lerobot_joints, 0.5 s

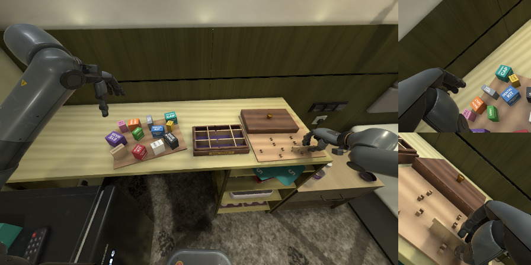R joints 79 104 -120 107 57 -2 41, 540 -479 45, 13 3 -99, 98 17 13, 13, tips 17 32 123, 25 62 124, 6 62 125, -13 40 66. L joints 27 63 -2 125 58 -96 39, 546 305 267, 0 0 -100, -100 0 0, 96, tips 17 13 122, 29 -106 123, 6 -107 125, -18 -107 121. Torso joints 665. Base. Camera 130 1 560, 69 1 -73, 2 -100 0
{"right_j1.pos": 79.4, "right_j2.pos": 103.9, "right_j3.pos": -119.8, "right_j4.pos": 107.5, "right_j5.pos": 56.9, "right_j6.pos": -2.2, "right_j7.pos": 41.3, "right_grip.pos": 14, "right_thumb_x.pos": 17.1, "right_thumb_y.pos": 32.1, "right_thumb_z.pos": 123.3, "right_index_x.pos": 24.8, "right_index_y.pos": 61.7, "right_index_z.pos": 124.3, "right_middle_x.pos": 5.6, "right_middle_y.pos": 61.7, "right_middle_z.pos": 124.9, "right_ring_x.pos": -13.1, "right_ring_y.pos": 40.0, "right_ring_z.pos": 66.3, "left_j1.pos": 27.3, "left_j2.pos": 63.1, "left_j3.pos": -2.3, "left_j4.pos": 125.2, "left_j5.pos": 57.8, "left_j6.pos": -96.1, "left_j7.pos": 39.1, "left_grip.pos": 100, "left_thumb_x.pos": 16.9, "left_thumb_y.pos": 12.7, "left_thumb_z.pos": 121.9, "left_index_x.pos": 29.1, "left_index_y.pos": -106.0, "left_index_z.pos": 123.5, "left_middle_x.pos": 5.6, "left_middle_y.pos": -106.9, "left_middle_z.pos": 124.6, "left_ring_x.pos": -18.0, "left_ring_y.pos": -107.0, "left_ring_z.pos": 121.0, "t1.pos": 664.8, "forward.pos": 0.0, "left.pos": 0.0, "turn_left.pos": 0.0}

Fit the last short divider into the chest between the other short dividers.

{"right_j1.pos": 77.3, "right_j2.pos": 104.0, "right_j3.pos": -117.8, "right_j4.pos": 107.4, "right_j5.pos": 55.2, "right_j6.pos": -2.2, "right_j7.pos": 42.8, "right_grip.pos": 6, "right_thumb_x.pos": 17.0, "right_thumb_y.pos": 36.1, "right_thumb_z.pos": 123.3, "right_index_x.pos": 24.8, "right_index_y.pos": 58.2, "right_index_z.pos": 124.3, "right_middle_x.pos": 5.6, "right_middle_y.pos": 56.7, "right_middle_z.pos": 123.9, "right_ring_x.pos": -13.2, "right_ring_y.pos": 40.0, "right_ring_z.pos": 66.4, "left_j1.pos": 27.3, "left_j2.pos": 63.1, "left_j3.pos": -2.2, "left_j4.pos": 125.2, "left_j5.pos": 57.8, "left_j6.pos": -96.1, "left_j7.pos": 39.1, "left_grip.pos": 100, "left_thumb_x.pos": 16.9, "left_thumb_y.pos": 12.7, "left_thumb_z.pos": 121.9, "left_index_x.pos": 29.1, "left_index_y.pos": -106.0, "left_index_z.pos": 123.5, "left_middle_x.pos": 5.6, "left_middle_y.pos": -106.9, "left_middle_z.pos": 124.6, "left_ring_x.pos": -18.0, "left_ring_y.pos": -107.0, "left_ring_z.pos": 121.0, "t1.pos": 664.8, "forward.pos": 0.1, "left.pos": 0.0, "turn_left.pos": 0.0}
